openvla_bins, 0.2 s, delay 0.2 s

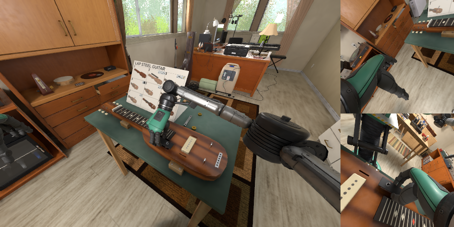R -40 114 488, -1 79 61, -55 51 -66, 25, tips 15 25 124, 24 65 125, 6 65 125, -10 43 56, -22 42 51. L -452 89 338, 1 78 63, 47 55 -69, 96, tips 15 12 123, 21 -106 124, 4 -106 125, -13 -107 122, -28 -104 102. Base. Head 0 30. Camera 1288, 0 -78 -62

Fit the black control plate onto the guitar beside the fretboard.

128 130 129 128 128 128 28 128 128 128 128 128 128 128 128 128 128 128 128 128 128 128 128 128 128 128 128 128 255 128 128 128 128 128 128 128 128 128 128 128 128 128 128 128 128 128 128 128 128
